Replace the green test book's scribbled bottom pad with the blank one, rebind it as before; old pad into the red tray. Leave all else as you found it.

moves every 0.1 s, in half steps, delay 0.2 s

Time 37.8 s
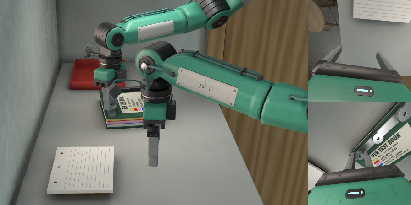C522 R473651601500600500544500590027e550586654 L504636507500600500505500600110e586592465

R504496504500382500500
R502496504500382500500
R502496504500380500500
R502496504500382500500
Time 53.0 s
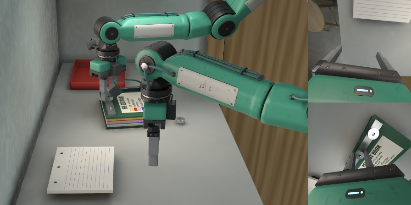C522 R470651619500600500555500583027e556594653 L504636507500600500505500600110e586592465

R500496502500380502500
R500496502500380500500
R500496502500380500500
R500496502500380500500
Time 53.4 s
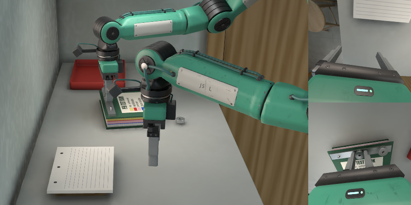C522 R470651619500600500469500595027e553590659 L504636507500600500505500600110e586592465

R500496502498380500500
R500496502498380500500
R500496502500380500500
R500496502500380502500
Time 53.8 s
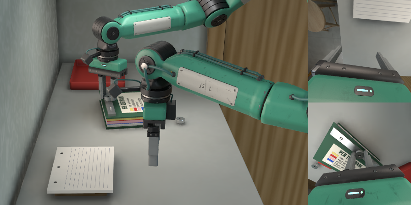C522 R470652619501600500406501534027e551587663 L504636507500600500505500600110e586592465

R500496502500380502500
R500494502500382500500e484474512
R500494502500380500500
R500494502500380500500
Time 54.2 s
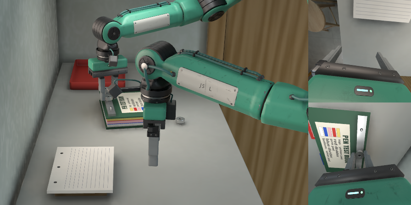C522 R470652619500600501415501448027e549583666 L504636507500600500505500600110e586592465

R500494502500382500500
R500494502500388500500
R500494502498430502500
R500494502498476502500
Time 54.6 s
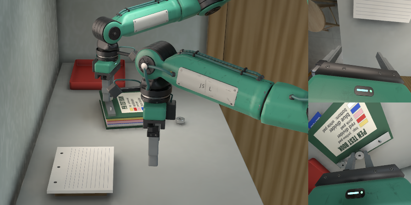C522 R470652619500600501487501401027e546579669 L504636507500600500505500600110e586592465

hold
R500494502500500500500
hold
hold
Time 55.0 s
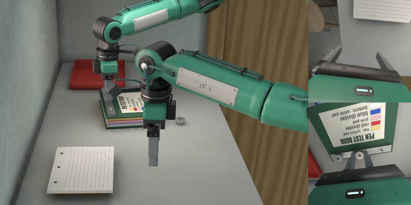C522 R470652619500600501518501402027e546578670 L504636507500600500505500600110e586592465

R500494502500550502510
R500496502500600502508
R504498502500618500500
R504498502500618500500
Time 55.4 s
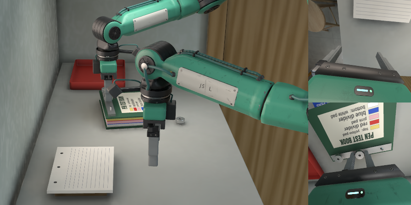C522 R469651619500600501504501400036e546579670 L504636507500600500505500600110e586592465

R502500502500618500500
R504500502500618500500e504508484
R504498502500618500500
R502498502500618500500
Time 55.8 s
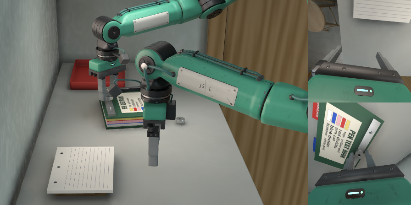C522 R469651619500600500425501434035e548582667 L504636507500600500505500600110e586592465

R504500502500620500500
R504498502500618500500
R504498502500618500500
R502498500500618500500
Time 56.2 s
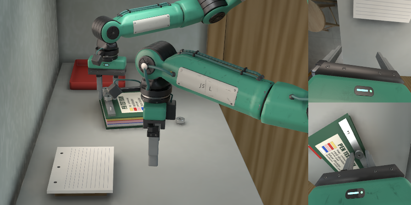C522 R469651619501600500400501507035e550585664 L504636507500600500505500600110e586592465

R502498500500618500500
R502498502500620500500
R504498502500620500500
R504500502500618500500
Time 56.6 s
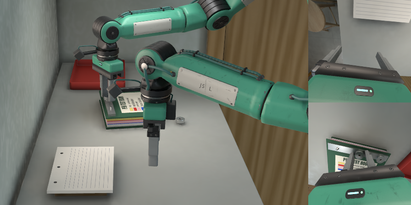C522 R469651619501600499452501588035e553589660 L504636507500600500505500600110e586592465

R502498500500618500500e505508476
R502498502502618500500
R502498502502618500500
R504498500500618500500
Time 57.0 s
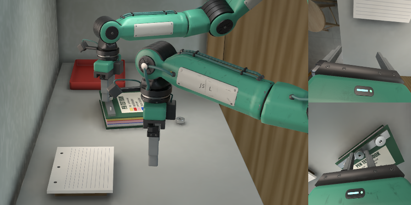C522 R469651619500600499540501592035e556593655 L504636507500600500505500600110e586592465

R504498502500618500500
R502498502500618500500
R502498502500618500500
R504500502502602500490e503500476
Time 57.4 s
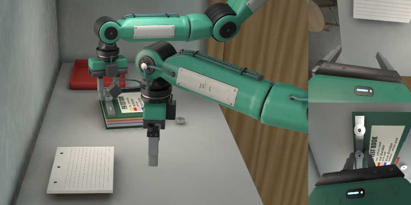C522 R469651619500600499593500536035e558595649 L504636507500600500505500600110e586592465

R502498500502518502500
R502496502500428502500
R502496502500388500496
R502496502500382500500
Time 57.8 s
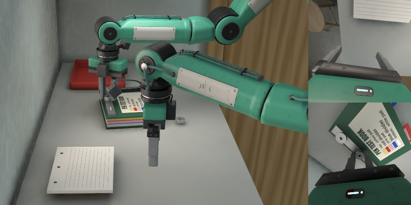C522 R469651619500600500595500469027e559596645 L504636507500600500505500600110e586592465

R502496502498380500500
R502496502500380500500
R502496502500382500500e481480531
R502496502500382500500
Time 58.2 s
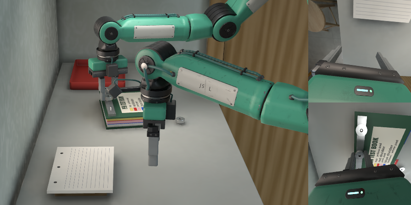C522 R469651619500600500585500552027e557595651 L504636507500600500505500600110e586592465

R502496502498382500500
R502496502498380500500
R502496504500382502500
R502496504500382502500
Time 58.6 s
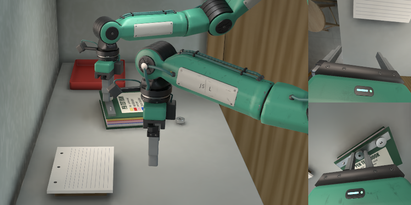C522 R469651618501600500513500599027e554592657 L504636507500600500505500600110e586592465

R502494504500380500500
R502494504500380500500
R500494504500380500500
R500494504500382500500
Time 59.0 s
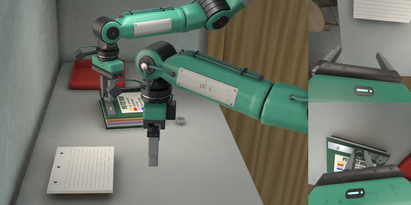C522 R470651618501600500430501572027e552589662 L504636507500600500505500600110e586592465

R500494504500382500500
R500494504500382502500e484476512
R500494504500382502500
R500494504500382502500
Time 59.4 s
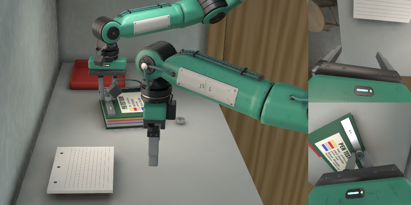C522 R470651619501600500401501490027e549585665 L504636507500600500505500600110e586592465

R500494502500380502500
R500494502500380502500
R500494502500380502500
R500494502500390502500
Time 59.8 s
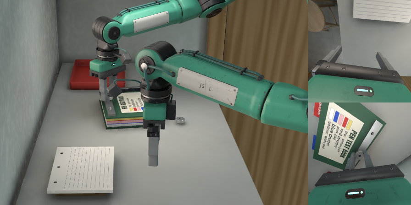C522 R470651619501600500446501416027e547581668 L504636507500600500505500600110e586592465

R500494502500432500500
hold
R500494502500496502500
hold
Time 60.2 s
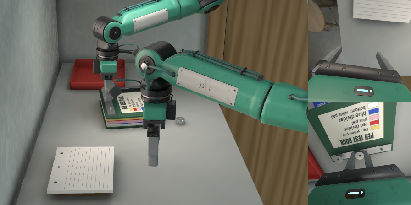C522 R470651619500600501514501401027e546578670 L504636507500600500505500600110e586592465

hold
R500494502500552502510
R500494502500602502508
R502496500500618500500e502508486
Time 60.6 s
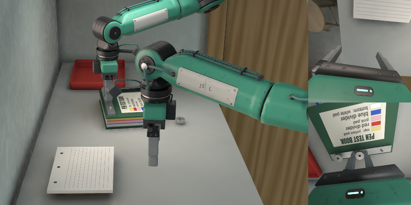C522 R470651619500600501519501402027e546578670 L504636507500600500505500600110e586592465

R504498500500618500500
R502498502500618500500
R504500502500618500500
R504500502500618500500
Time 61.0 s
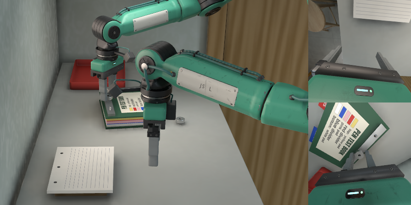C522 R469651619500600501441501419035e547581669 L504636507500600500505500600110e586592465

R502498502500618500500
R504498500500618500500
R504498500500618500500
R504500502500618500500
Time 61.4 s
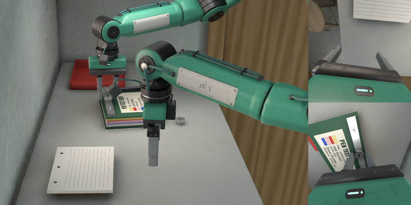C522 R469651619501600500400501496035e549585666 L504636507500600500505500600110e586592465

R502498502500618500500
R502498500500618500500
R502498502500618500500
R504498502500618500500e507508478
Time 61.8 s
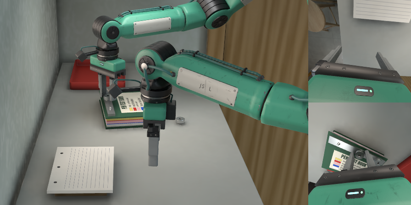C522 R469651619501600499435501576035e552589662 L504636507500600500505500600110e586592465

R504498502500618500500
R502498502500618500500
R504500500500618500500
R502498502500618500500
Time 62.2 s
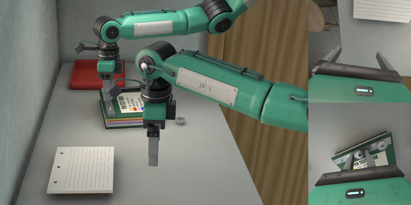C522 R469651619500600499518501598035e555592657 L504636507500600500505500600110e586592465

R502498502500620500500
R504500502500620500500
R504498500502618500500e503502472
R502498500502616500500
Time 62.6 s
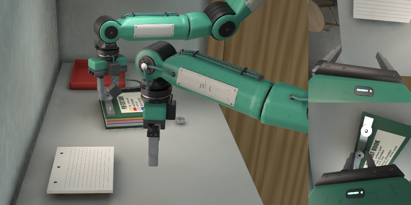C522 R469651619500600499589501546035e558595651 L504636507500600500505500600110e586592465

R502498502500602500490
R504498502500520500500
R502496502500430502500
R502498504500388502496
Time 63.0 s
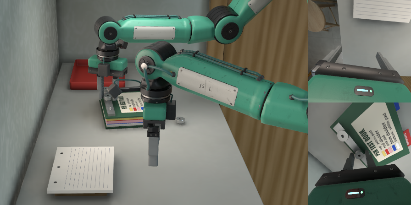C522 R469651619500600500593500464035e559596645 L504636507500600500505500600110e586592465

R502496504500380500500
R502496504500380500500
R500496502500380500500e483480533
R500496502500380500500
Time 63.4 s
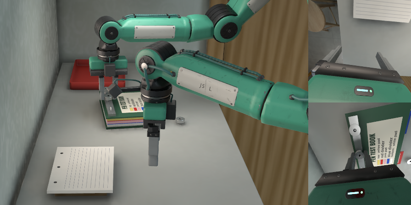C522 R470651618500600500595500531027e558595649 L504636507500600500505500600110e586592465

R500496502500380502500
R500496502500380502500
R500496502500380500500
R500496502500382500500
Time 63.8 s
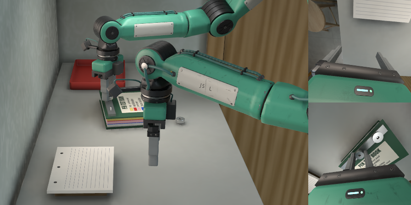C522 R470651619500600500535500594027e555592656 L504636507500600500505500600110e586592465

R500496502498380500500
R500496502498378502500
R500496502500380502500
R500496502500382500500
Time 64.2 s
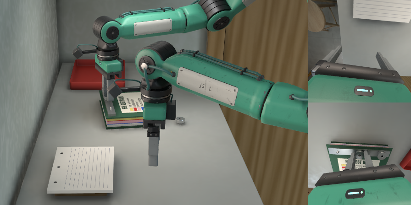C522 R470651619501600500448501586027e553589661 L504636507500600500505500600110e586592465

R500496502500382500500
R500494502500382502500e482474515
R500494502500380502500
R500494502500380500500
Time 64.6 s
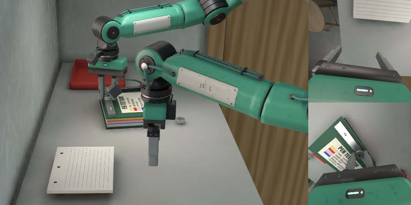C522 R470651619501600500401501512027e550586664 L504636507500600500505500600110e586592465

R500494502500382500500
R500494502500382502500
R500494502500380502500
R500494502500382500500
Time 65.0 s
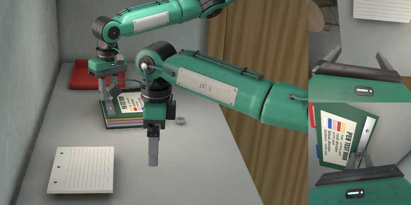C522 R470651619501600501428501430027e547581668 L504636507500600500505500600110e586592465

R500494502500390500500
R500494502498432500500
R500494502498476502500
R500494502500496502500
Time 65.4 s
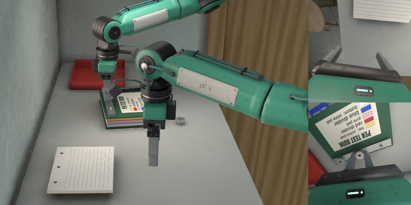C522 R470651619500600501508501400027e546578670 L504636507500600500505500600110e586592465

hold
R500494502500510500510
R500494502500550500508
R502496502500596502500
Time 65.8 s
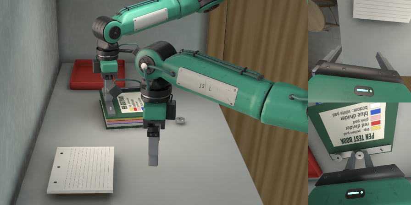C522 R470651619500600500519500402027e546578670 L504636507500600500505500600110e586592465

R504500502500616500500
R504498502500618500500
R504498500500616500500e502510486
R504500502500618500500
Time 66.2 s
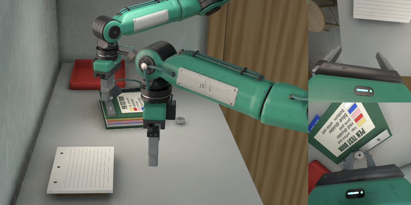C522 R469651619500600500471500404035e547580669 L504636507500600500505500600110e586592465

R502498502500620500500
R502498502500620500500
R504498502500618500500
R504498502500618500500
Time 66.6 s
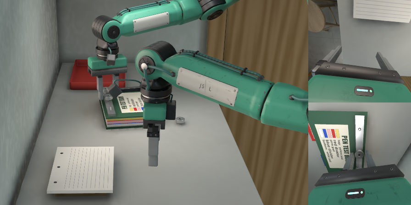C522 R469651619500600500404500473035e549583667 L504636507500600500505500600110e586592465

R504500500500620500500
R502500502500618500500
R502498502500618500500
R502498502500618500500
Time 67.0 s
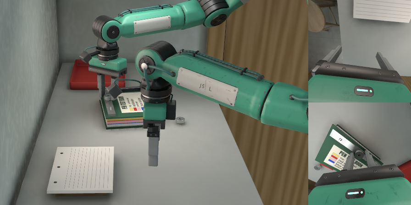C522 R469651619500600500419501559035e551588663 L504636507500600500505500600110e586592465

R504498500500620500500e505508476
R504498500500618500500
R502498502500618500500
R502500502500618500500
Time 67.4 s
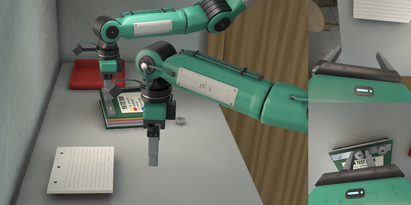C522 R469651619500600499485501599035e554591659 L504636507500600500505500600110e586592465

R504500502500618500500
R502496502500618500500
R502498502500618500500
R504498500500618500500
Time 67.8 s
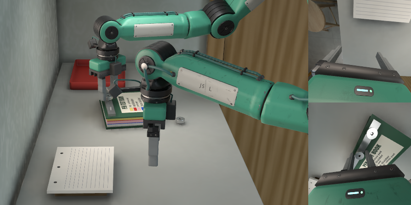C522 R469651619500600499576501565035e557594653 L504636507500600500505500600110e586592465

R504498502502618500500e503502470
R502498502502602500490
R502498502500518500500
R502498502500430500500
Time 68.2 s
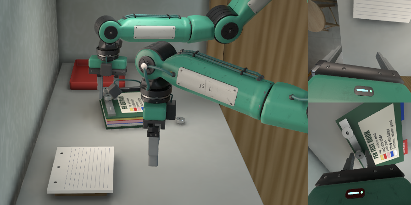C522 R469651619500600500598500481035e559596646 L504636507500600500505500600110e586592465

R502498502500390500496
R502498502500380502500
R502498502500380500500e483484535
R502498502500382500500
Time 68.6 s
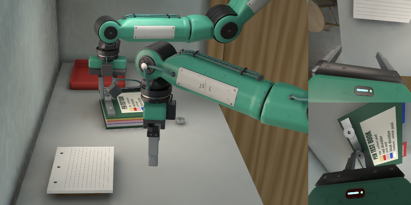C522 R469651619500600500600500509027e558595648 L504636507500600500505500600110e586592465

R502498502498384500500
R502496502500380500500
R502496502500380500500
R502496502500382500500
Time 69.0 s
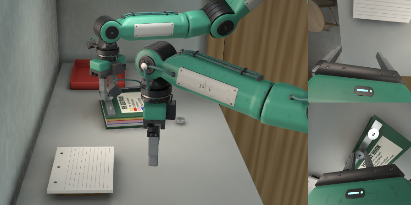C522 R469651619500600500555500584027e556593655 L504636507500600500505500600110e586592465

R502496502500382500500
R502496502500380500500
R502496502500382500500
R502496502500382500500
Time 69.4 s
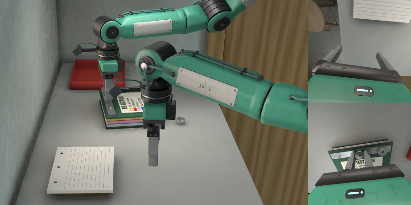C522 R469651619501600500468500595027e553590660 L504636507500600500505500600110e586592465

R502496502498382500500e483474518
R502496502500380500500
R502496502500380500500
R500496502500382500500
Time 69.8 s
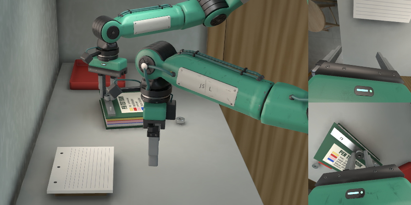C522 R470651619501600500406501535027e550586664 L504636507500600500505500600110e586592465

R500496502500382500500
R500496502500382502500
R500496502500380502500
R500496502500382500500
